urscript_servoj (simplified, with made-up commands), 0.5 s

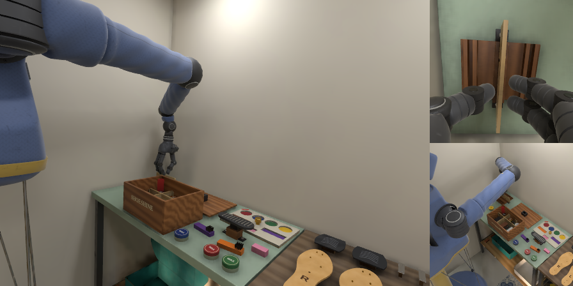R joints 93 -4 -115 63 -69 16 -17, 850 173 91, -6 1 -100, -100 8 6, 17, tips 0 -20 176, 15 19 177, -15 19 178. Torso joints 777. Base. Camera -38 -796 421, 81 57 -11, 58 -81 7
servoj([1.6186, -0.0685, -2.0070, 1.0999, -1.2081, 0.2863, -0.2901])
rq_move(227)
set_thumb([0.000, -0.020, 0.176])
set_index([0.015, 0.019, 0.177])
set_middle([-0.015, 0.019, 0.178])
set_torso([0.777])
set_base([0.000, 0.000, 0.0000])

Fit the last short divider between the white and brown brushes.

servoj([1.5988, -0.0834, -2.0342, 1.0808, -1.1768, 0.2829, -0.2853])
rq_move(228)
set_torso([0.779])
set_base([0.000, 0.000, -0.0003])
